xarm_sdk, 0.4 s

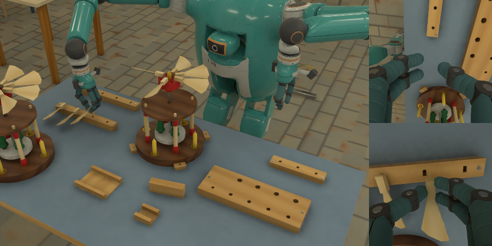R 510 -356 838, -3 7 -100, -3 100 7, 7, tips 0 -12 144, 12 12 146, -12 12 146. L 369 314 1019, -9 -1 -100, 99 10 -9, 18, tips 0 18 145, 12 -17 146, -12 -16 146. Base. Camera 1414 628 1709, -68 -43 -59, -53 85 0
right.set_servo_cartesian([509.7, -355.7, 837.8, 175.7, -1.5, -178.3])
right.set_gripper_position(46)
right.move_thumb(0.0, -11.6, 143.9)
right.move_index(11.5, 12.0, 145.8)
right.move_middle(-11.5, 12.5, 145.6)
left.set_servo_cartesian([368.9, 314.4, 1019.4, -174.8, 0.3, 95.9])
left.set_gripper_position(119)
left.move_thumb(0.0, 18.2, 145.2)
left.move_index(11.5, -16.8, 146.2)
left.move_middle(-11.5, -16.4, 146.3)
base.move(0.0, 0.0, 0.0)

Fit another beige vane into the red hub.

right.set_servo_cartesian([520.1, -295.0, 907.5, 175.7, -1.3, -186.7])
right.set_gripper_position(0)
right.move_thumb(0.0, -0.8, 139.1)
right.move_index(11.5, 2.0, 141.8)
right.move_middle(-11.5, 3.4, 142.6)
left.set_servo_cartesian([369.0, 314.6, 1019.2, -174.8, 0.3, 95.9])
left.set_gripper_position(118)
left.move_thumb(0.0, 18.3, 145.2)
left.move_index(11.5, -16.7, 145.9)
left.move_middle(-11.5, -16.5, 146.2)
